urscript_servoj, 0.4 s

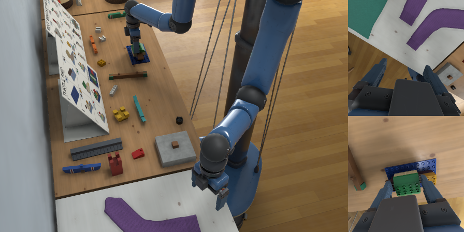R joints 84 0 85 0 -85 -60, 117 -566 70, 0 0 -100, -41 -91 0, 73. L joints 22 23 90 0 -112 -22, 528 394 263, 0 0 -100, 0 -100 0, 94. Torso joints 817. Base. Camera 1017 788 1258, -45 -52 -73, -77 64 2
servoj([1.4652, 0.0038, 1.4797, 0.0003, -1.4808, -1.0437]) # right
rq_move(56) # right
servoj([0.3798, 0.3952, 1.5636, 0.0000, -1.9589, -0.3799]) # left
rq_move(0) # left
set_torso([0.817])
set_base([0.000, 0.000, 0.0000])

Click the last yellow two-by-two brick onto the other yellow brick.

servoj([1.3761, 0.0371, 1.5386, -0.0003, -1.5727, -1.0689]) # right
rq_move(140) # right
servoj([0.3777, 0.3955, 1.5626, -0.0011, -1.9585, -0.3781]) # left
set_base([0.000, 0.000, 0.0001])
